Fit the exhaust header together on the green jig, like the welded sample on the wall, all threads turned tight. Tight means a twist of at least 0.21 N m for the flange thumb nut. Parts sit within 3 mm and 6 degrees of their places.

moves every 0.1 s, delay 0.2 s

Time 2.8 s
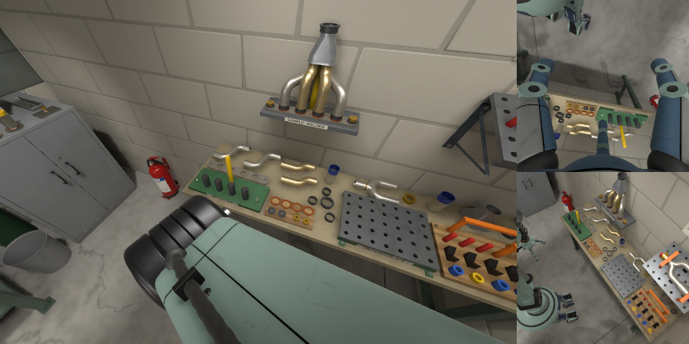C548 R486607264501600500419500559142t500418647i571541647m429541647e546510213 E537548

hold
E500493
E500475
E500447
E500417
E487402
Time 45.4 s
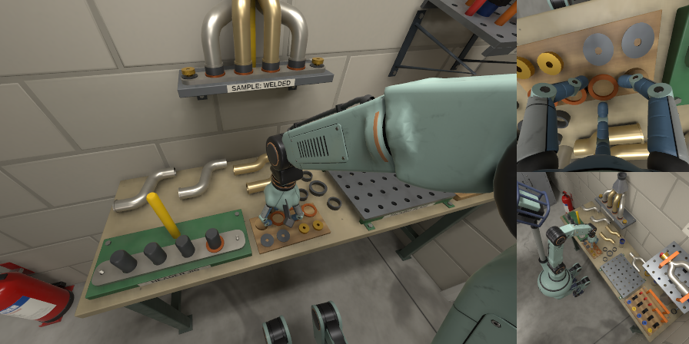C545 R516625326500600500409500542051t500467646i531518646m473516646e546513261 E486545

hold
hold
Rt500504501i496498501m503498501
Rt500504501
Rt500504500i496498500
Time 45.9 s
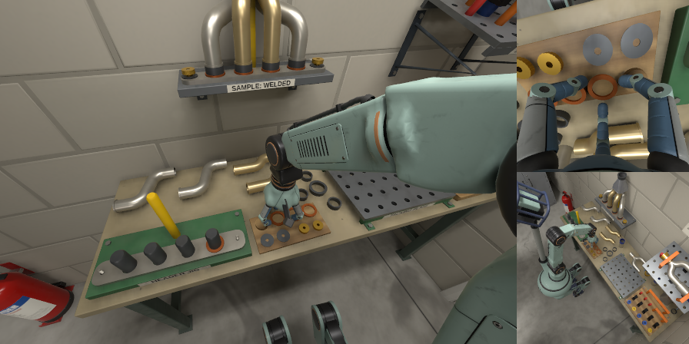C545 R515625326500600500409500542051t500467646i529517647m471517646e546513261 E486545

Rt500505500i495497500m505497500
Rt500505500i495497500m505497500
Rt500505500i495497500m505497500
Rt500501499i498498499m502499499
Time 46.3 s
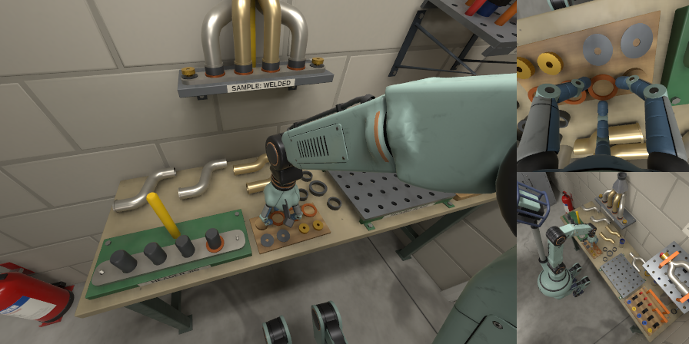C545 R515625326500600500409500542040t500473647i525515647m476514647e546513261 E486545

Rt500504498i494496497m506496497
Rt500505498i492495497m507496497
Rt500506498i492496497m507496497
Ri493496497m507496497
Rt500505499i492496497m508496497
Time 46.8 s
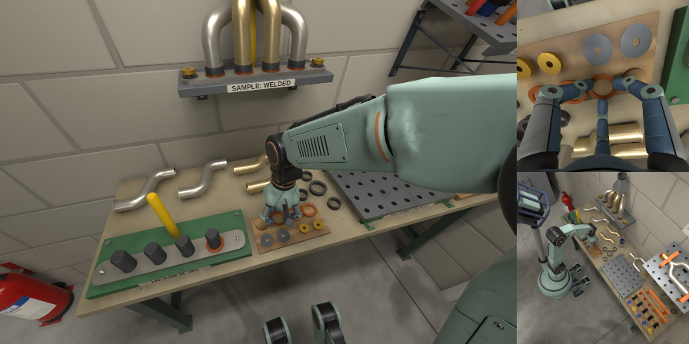C545 R515624326500600500409500542032t500477645i521511646m479512646e546513261 E486545

Rt500505498i490495496m510495496
Rt500506498
hold
R500498500
R500493500
R496485498
R487476494500499500500
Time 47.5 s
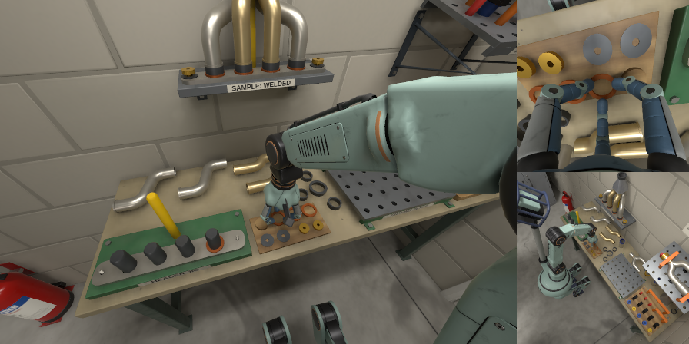C545 R515623326500600500409500542031t500477646i522511646m479512646e546513260 E486545

R476472489500497500500
R465475485500496500500
R458479482499497500500
R455480481499497501500
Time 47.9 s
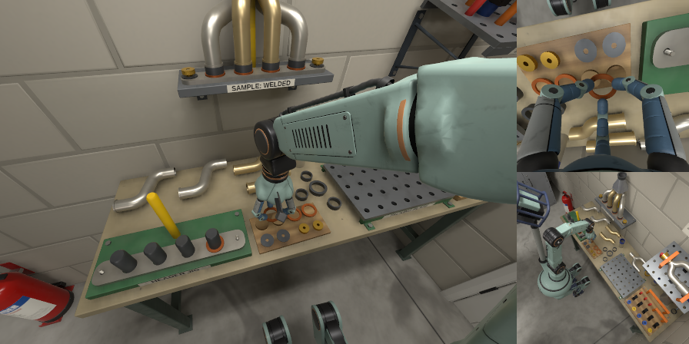C545 R506612322500600501408500539031t500477646i522511646m479511646e548512256 E486545

R455481481499496501500
R455483480499496501500
R454486480499496501500
R453489480500496501500
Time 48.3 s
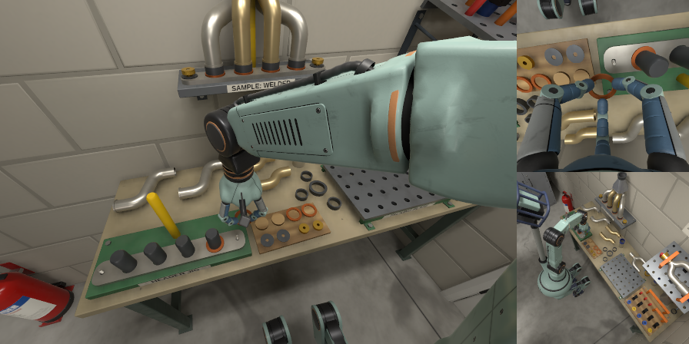C545 R486604313500600500406500534031t500477646i522511646m479511646e546513257 E486545

R454492480500496500500
R453494480499496500500
R457499482499497501500
R465506485500497501500
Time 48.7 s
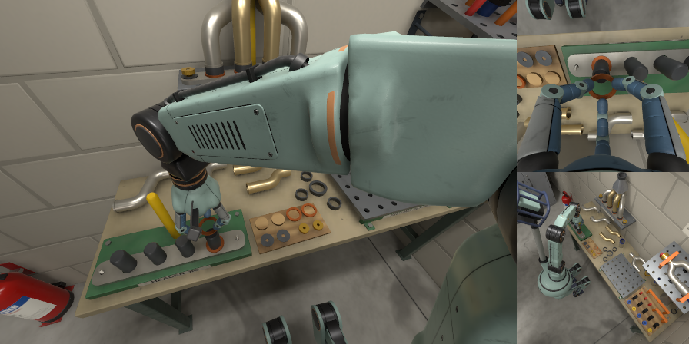C545 R465600305501600500404501528031t500477646i522511646m479511646e537515262 E486545

R478510490
R490512496
R498509499
R501504500
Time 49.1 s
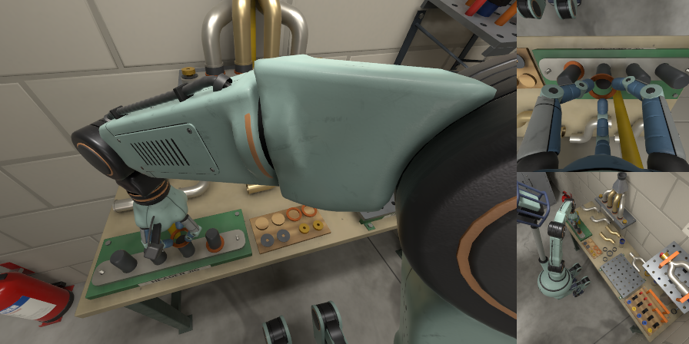C545 R455603300500600500403500526031t500477646i522511646m479511646e530517264 E486545

hold
hold
hold
hold
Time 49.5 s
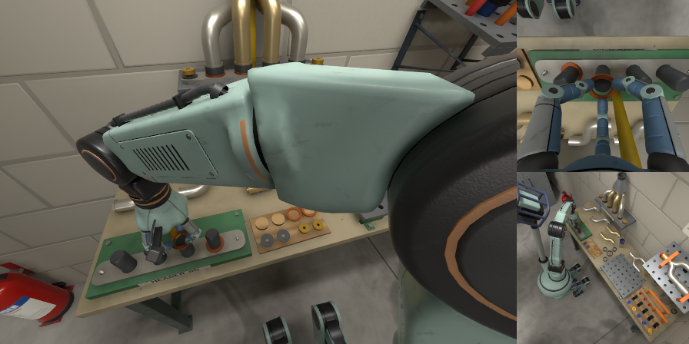C545 R455604300500600500403500526031t500477646i522511646m479511646e530517264 E486545

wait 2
R500502501
R499505501
R499508501499500501500
R500510501
R500516500
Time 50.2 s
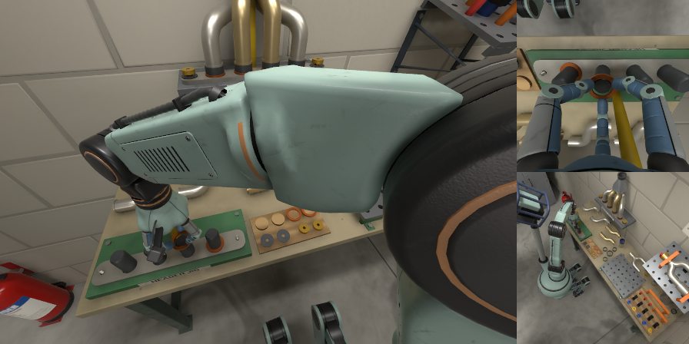C545 R455607300499600499403499526031t500477646i522511646m479511646e530518265 E486545

R500522500
R500525500
R500526500
R500520501
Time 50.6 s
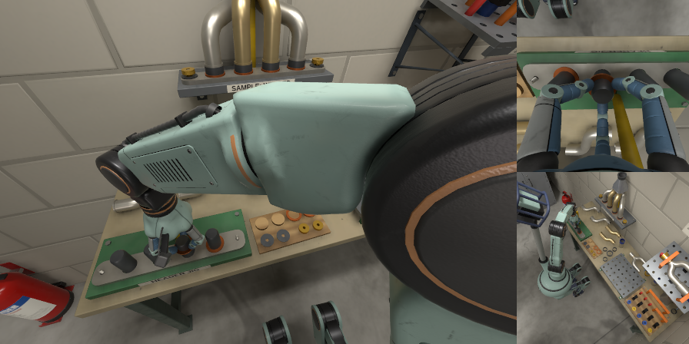C545 R455615300499600499403499526031t500477646i521511646m479511646e528519266 E486545

R500512501
R499506500
hold
hold
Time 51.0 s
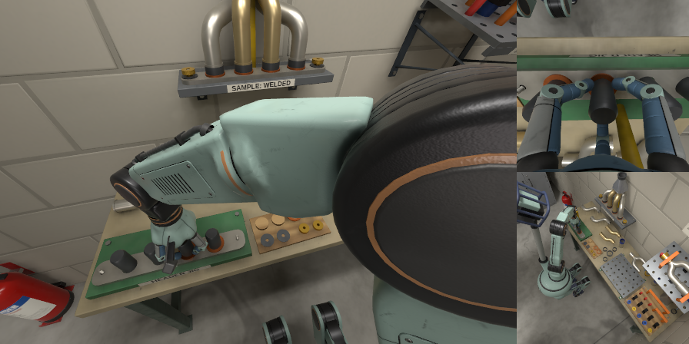C545 R455621300499600499403499526031t500477646i522511646m480511646e526520267 E486545

Rt500505498i492496497m508496497
Rt500499500i498500499m501500499
Rt500492501i505504501m494504501
R500502500t500490501i508506501m491506501
Rt500489501m491506501
Rt500491501i505503500
R500500500t500494501m498501500
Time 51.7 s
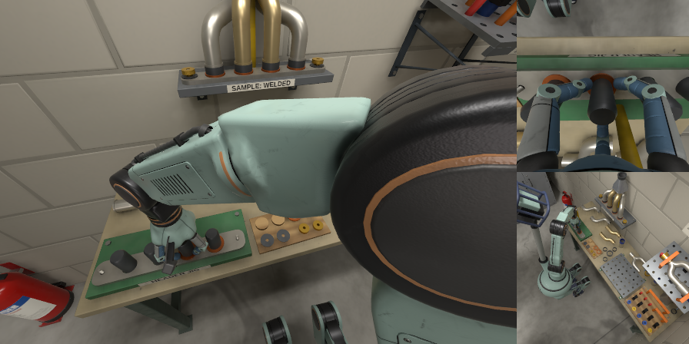C545 R455621300499600499403499526045t500469646i526515647m474515646e526520267 E486545

hold
hold
hold
R500495500
R500488500t500499500
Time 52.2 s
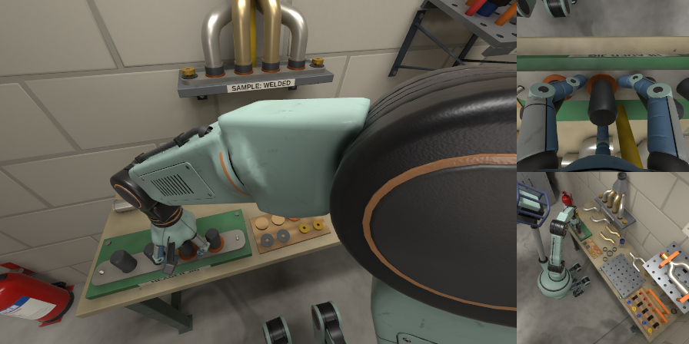C545 R455621300499600499403499526054t500464647i530517647m470517646e526520267 E486545

R500478500t500502500
R501470500
R506466502t500502500
R514466505500501500500
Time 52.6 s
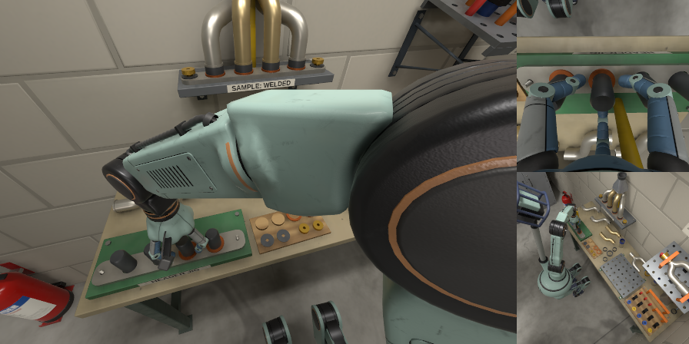C545 R455612300499600499403499526054t500464647i530517647m470517646e529518265 E486545

R528475510500502500500
R541486516500503500500
R547495519500503500500
R549501520500503500500
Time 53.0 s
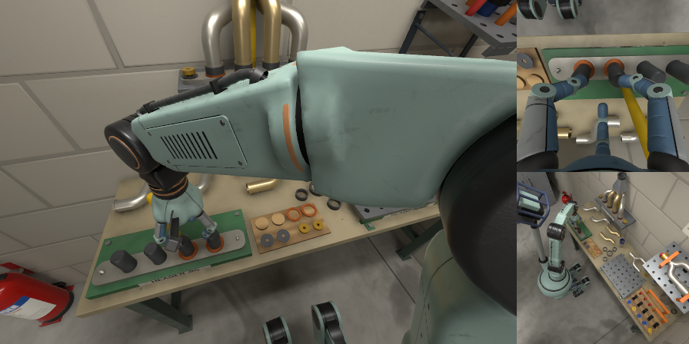C545 R467601305498600499404498528053t500465647i530517647m470517646e539515261 E486545

R550505520500503499500
R550508520501504499500
R549509520501504499500
R549510520501503498500
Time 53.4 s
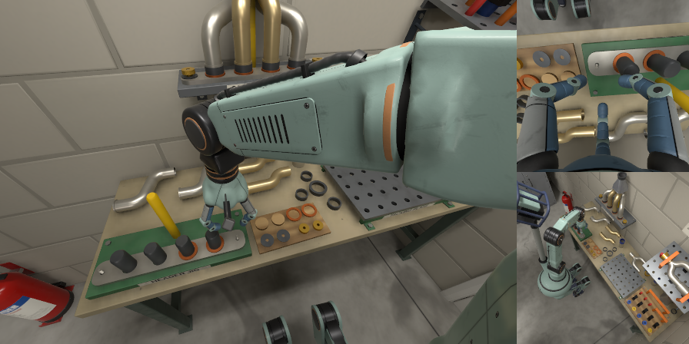C545 R488603314498600499406498533053t500465647i530517647m470517646e548512256 E486545

R549511521501503498500
R549511521501503499500
R548511520501504499500
R547513520500504498500
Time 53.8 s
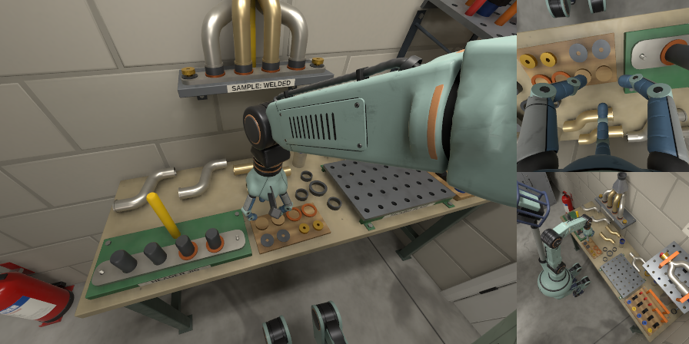C545 R510608322498600500407498538053t500465647i530517647m470517646e550511252 E486545

R539518516500503498500
R529522512
R515520507501501499500
R504514502
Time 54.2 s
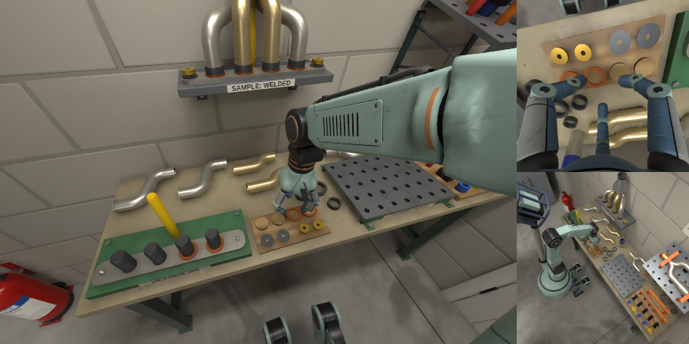C545 R527615329499600500409500542053t500465647i530517647m470517646e548512255 E486545

R500507500
hold
hold
hold
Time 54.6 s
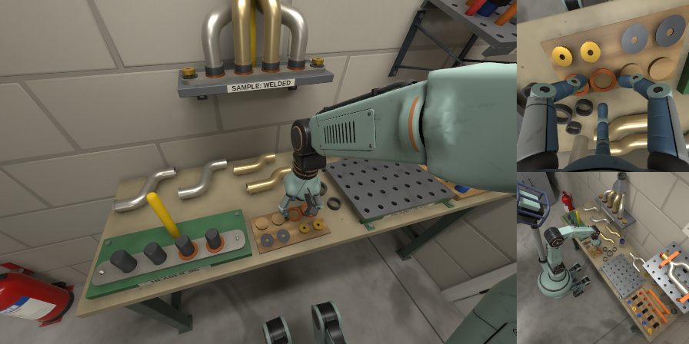C545 R528619330500600500409500542053t500465647i530517647m470517646e547512257 E486545

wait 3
R500507500
R500513500
R500515500
R500513500
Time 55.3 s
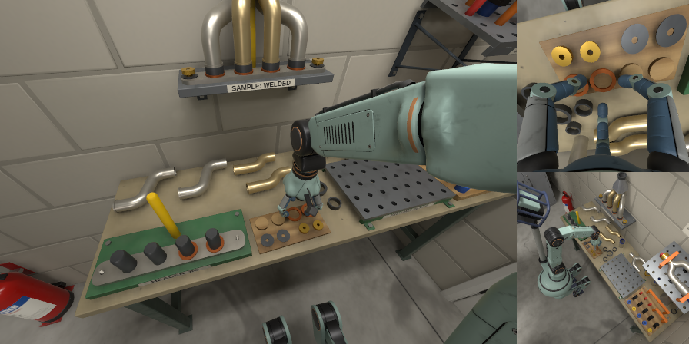C545 R528621330500600500409500542053t500465647i530517647m470517646e547513259 E486545

R500508500
R500503500
hold
hold
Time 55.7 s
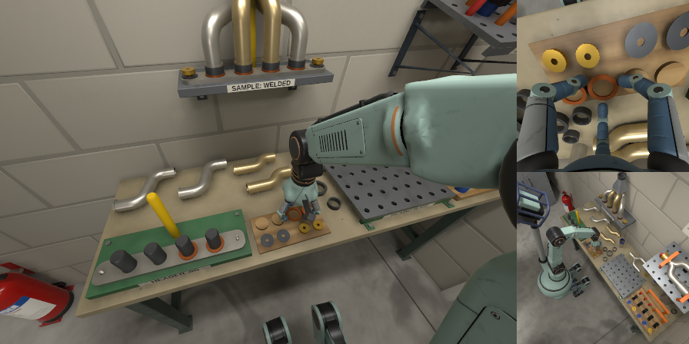C545 R528625330500600500409500542053t500465647i529517646m470517646e547513260 E486545

Rt500505500i497498501m504498500
hold
Rt500505500i496498501m504498500
Rt500505500i496497500m504498500
Rt500505500i495497500m504498500
